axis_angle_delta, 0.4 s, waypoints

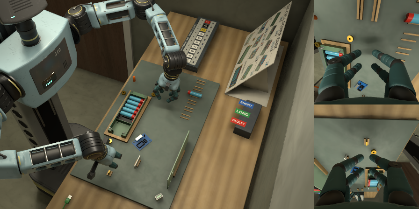R 458 -158 104, -5 31 -95, -99 -14 1, 12, tips 19 -14 131, 19 14 131, -19 14 131, -19 -14 131. L 488 216 84, -15 -4 -99, 96 23 -15, 23, tips 19 20 131, 19 -19 131, -19 -20 131, -19 20 131. Base. Camera 890 -573 1199, -29 52 -80, 87 49 0

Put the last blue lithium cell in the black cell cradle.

right position: 0.0 0.0 0.0; gripper: 1.2; thumb: 0.0 0.0 0.0; index: 0.0 0.0 0.0; middle: 0.0 0.0 0.0; ring: 0.0 0.0 0.0
left position: 5.3 6.8 -1.2; rotation: 0.07 -0.09 0.99 48.4; gripper: 2.3; thumb: 0.0 0.0 0.0; index: 0.0 0.0 0.0; middle: 0.0 0.0 0.0; ring: 0.0 0.0 0.0
base: 0.0 0.0 0.0
